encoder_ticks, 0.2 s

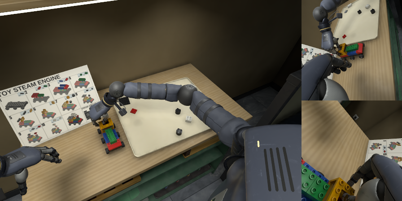R joints 77 38 -73 71 88 -58 -32, 685 -196 93, 15 -9 -98, 54 84 1, 7, tips 15 30 124, 16 59 126, 7 45 63, -10 42 56, -22 42 51. L joints 87 23 -53 56 101 -100 -57, 614 131 254, 0 0 -100, 8 100 0, 96, tips 15 12 123, 21 -106 124, 4 -106 125, -13 -107 122, -28 -104 102. Torso joints 635. Base. Camera 216 192 818, 32 -63 -71, -89 -46 2
2929,2486,1217,2857,3047,1391,1681,7,15,30,124,16,59,126,7,45,63,-10,42,56,-22,42,51,3041,2314,1443,2690,3196,912,1402,96,15,12,123,21,-106,124,4,-106,125,-13,-107,122,-28,-104,102,635,0,0,2048

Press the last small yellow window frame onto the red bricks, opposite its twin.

2931,2486,1219,2857,3048,1388,1681,15,15,24,124,15,68,125,7,45,65,-10,41,58,-21,41,52,3041,2314,1443,2690,3196,912,1402,96,15,12,123,21,-106,124,4,-106,125,-13,-107,122,-28,-104,102,636,0,0,2048
